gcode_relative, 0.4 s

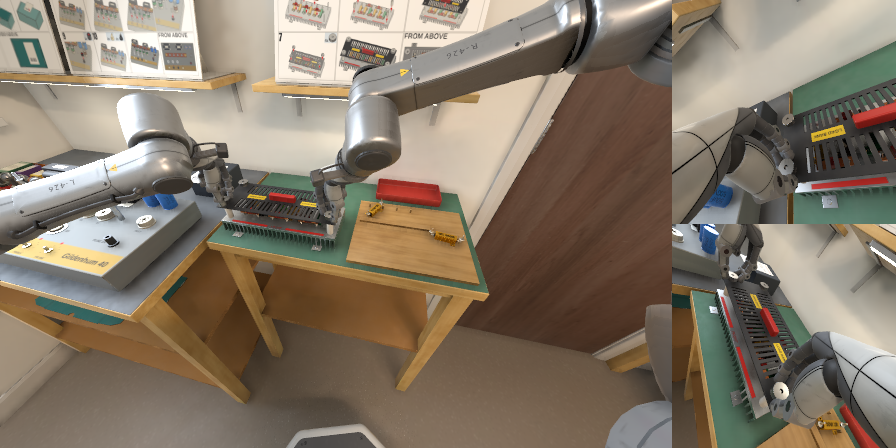R 547 -28 97, 0 0 -100, 92 38 0, 20, tips 16 33 134, 26 69 135, 7 70 135, -11 46 60. L 631 235 98, 0 0 -100, -100 -8 0, 20, tips 16 -33 134, 26 -70 136, 7 -71 135, -11 -45 61. Base. Head -5 41. Camera 141 -8 416, 75 -6 -65, -8 -100 0

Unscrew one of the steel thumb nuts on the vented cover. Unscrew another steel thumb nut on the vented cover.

T1 G91 G1 X-0.1 Y2.4 Z2.0 A-0.1 B0.2 C-45.7 S26.8
T1 M100 (thumb) -0.3 -3.6 0.1
T1 M100 (index) -0.5 4.6 0.7
T1 M100 (middle) 0.0 3.9 0.6
T2 G91 G1 X-0.1 Y2.2 Z0.4 A-0.3 B-0.2 C-45.2 S26.1
T2 M100 (thumb) -0.3 3.4 0.2
T2 M100 (index) -0.2 -4.3 0.4
T2 M100 (middle) 0.0 -3.9 0.5
M100 (base) 0.0 -0.1 -0.1
